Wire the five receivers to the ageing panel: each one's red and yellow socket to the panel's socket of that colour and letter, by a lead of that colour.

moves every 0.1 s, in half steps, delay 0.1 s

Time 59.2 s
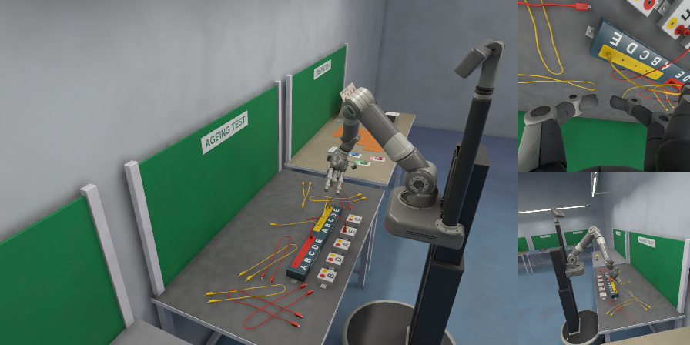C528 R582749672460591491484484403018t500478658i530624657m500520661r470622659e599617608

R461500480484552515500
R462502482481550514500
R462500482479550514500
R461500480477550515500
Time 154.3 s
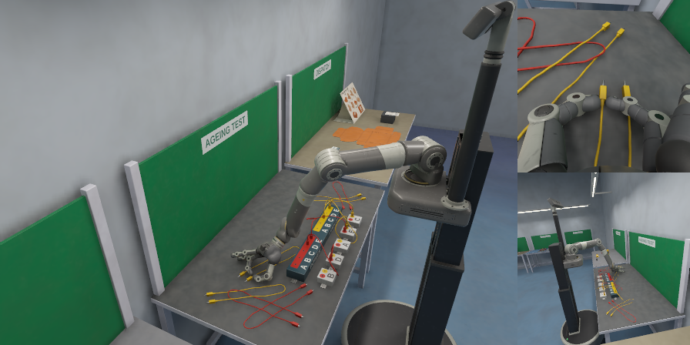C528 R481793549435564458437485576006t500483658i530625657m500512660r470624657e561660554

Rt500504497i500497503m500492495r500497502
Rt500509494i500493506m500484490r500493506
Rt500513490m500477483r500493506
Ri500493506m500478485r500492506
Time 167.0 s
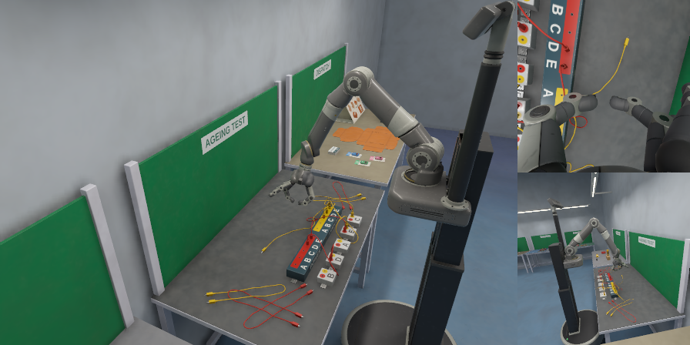C528 R530748620472591470409484538018t500478657i530624657m500520660r470624657e594603618

R405566459454514522500e467620572
R417578464460512522500e465630558
R430590466468510520500e476638555
R445600474474510518500e488644551
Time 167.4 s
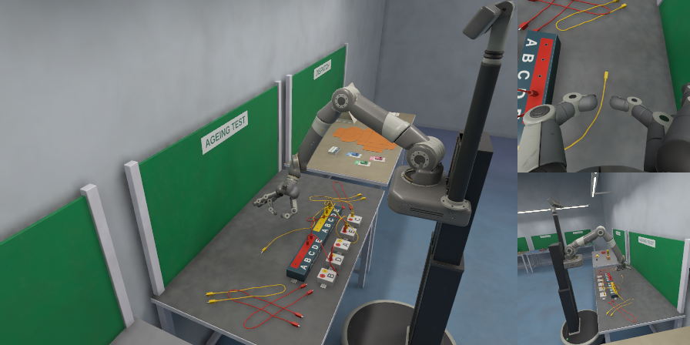C528 R510762610457573447414486550018t500478657i530624657m500520660r470624657e586630630

R464598483483508513500e495630539
R484584494492506509500e498596521
R496562499
R502542499
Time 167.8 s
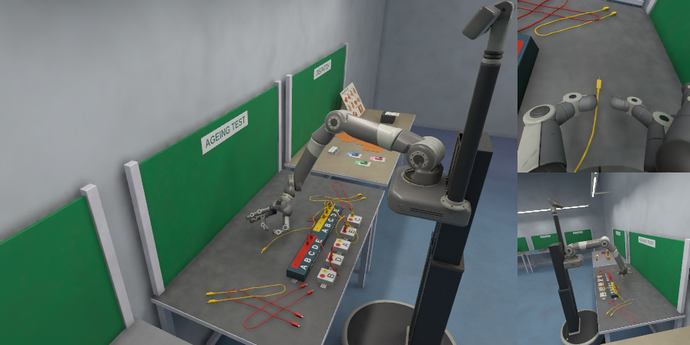C528 R503781607450563441417486554018t500478657i530624657m500520660r470624657e584652634

R502522499
hold
hold
R500500500
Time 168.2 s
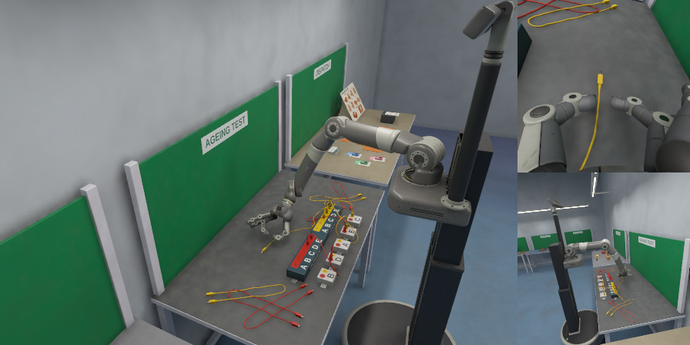C528 R503785607450563441418485555018t500478657i530624657m500520660r470624657e584654635

R496502495
R492504486500502500500
R484510473
R480516466
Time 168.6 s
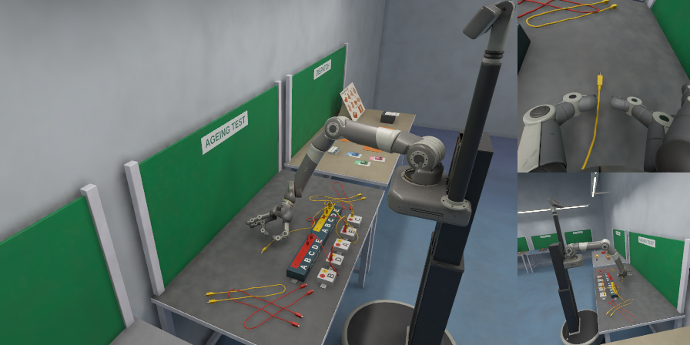C528 R502785605449563442418485556018t500478657i530624657m500520660r470624657e583655634

R478522467
R482524472
R488524481
R492522488
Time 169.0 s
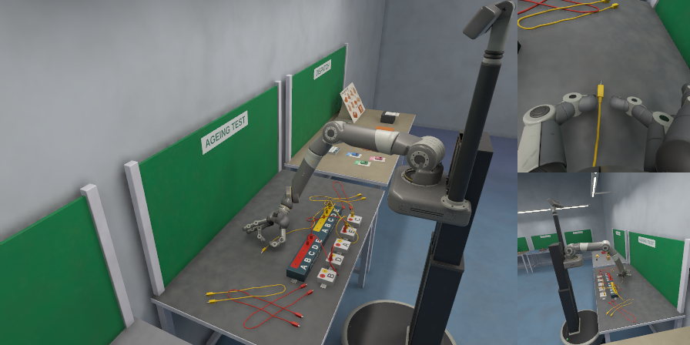C528 R498790598449563442418486555018t500478657i530624657m500520660r470624657e580661630

R496516495
R499510498
hold
hold
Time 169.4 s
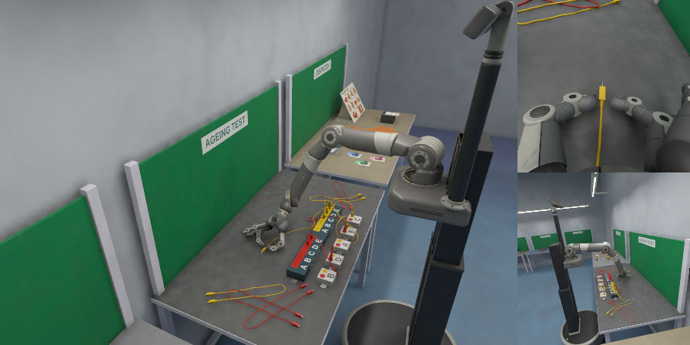C528 R497793597449563442418485556018t500478657i530624657m500520660r470624657e580663630

Rt500504500m500496500
Rm500495500
hold
Rt500504500m500495500
Rm500495500
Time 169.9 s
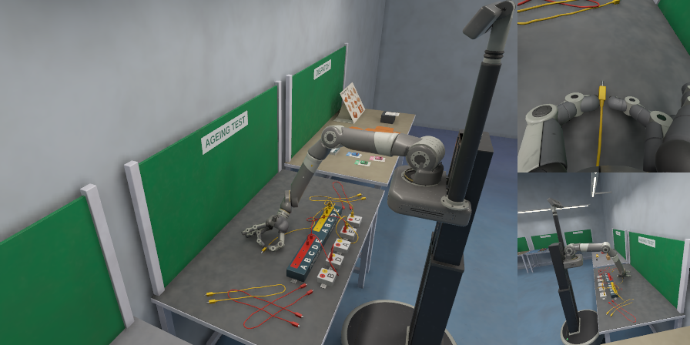C528 R497793597449563442418485556010t500482657i530624657m500515660r470624657e580663630

Rt500503500m500495500
Rt500500501m500499500
Rt500502498i500499502m500496497r500499502
Ri500498502m500496497r500498502
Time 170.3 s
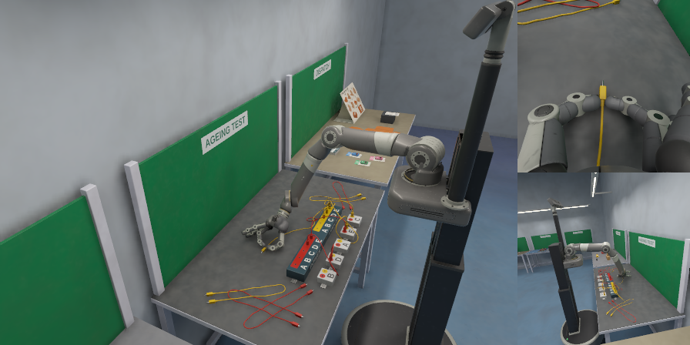C528 R497793597449563442418485556006t500483658i530624657m500512660r470624657e580663630

Rt500503498i500496504m500495498r500496504
Rt500504498i500493506m500494498r500493506
Ri500493506m500494497r500493506
R500496500t500505498i500494505m500493497r500494505
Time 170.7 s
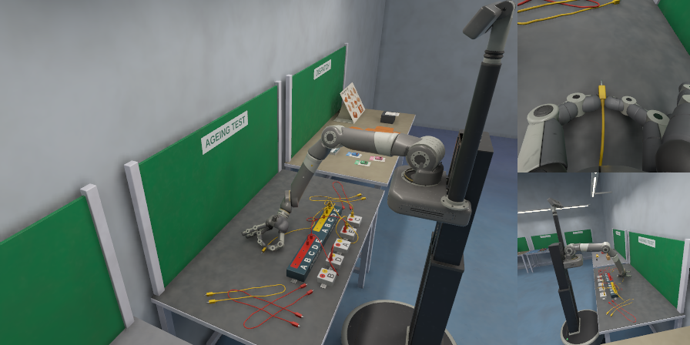C528 R497793597449563442418485556005t500483658i530620661m500511660r470620661e580663630

R500488500i500496503m500492496
R500480500t500506497m500491495r500496503
R501472502t500507497i500498501m500490495
R500470500t500507496i500497502m500489494r500498501
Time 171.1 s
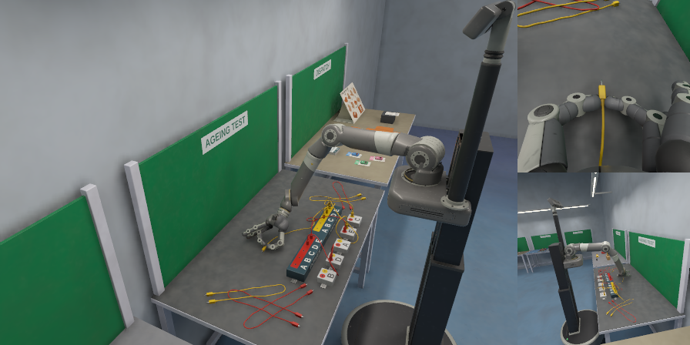C528 R497790597449563442418485556005t500483658i530615665m500511660r470615665e580659630

R500480500t500508496i500496503r500497502
R500494500500500500500i500495503m500487493r500496502
Rt500509495r500495503
Ri500497502m500486492r500495503
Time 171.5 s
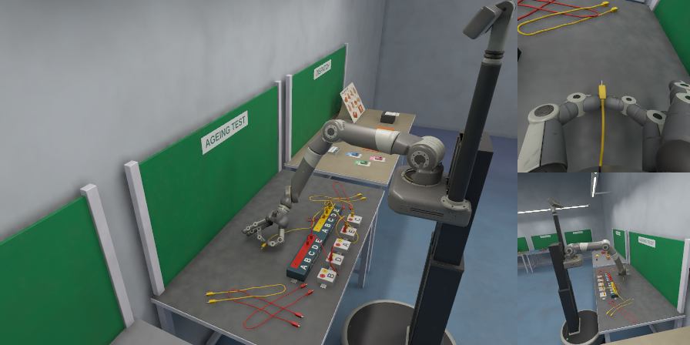C528 R497787597449563442418485556005t500484658i530610668m500511660r470611667e581657631

R500498500t500510494i500497502m500485491r500496502
R500490500i500496502r500496503
R500476500i500495503m500484491r500495503
R500456500502500499500t500511494i500494503m500483490r500494504
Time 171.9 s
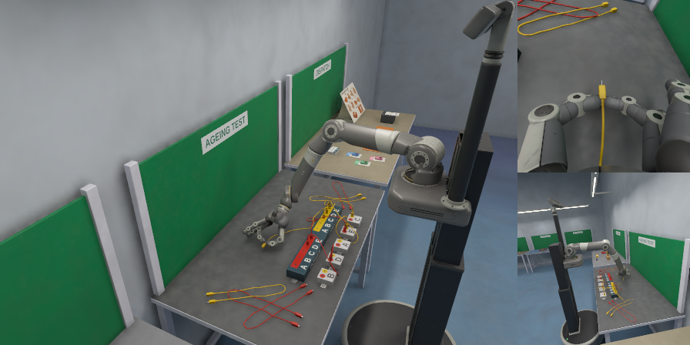C528 R497785597449563442418485556005t500484658i530606671m500511660r470606670e581654631

R502438499504496501500i500493504r500493504
R499420498511488503500i500493503m500484490r500494503
R499410496523478506500i500494503r500495502
R500406492536466508500r500496502e494386443
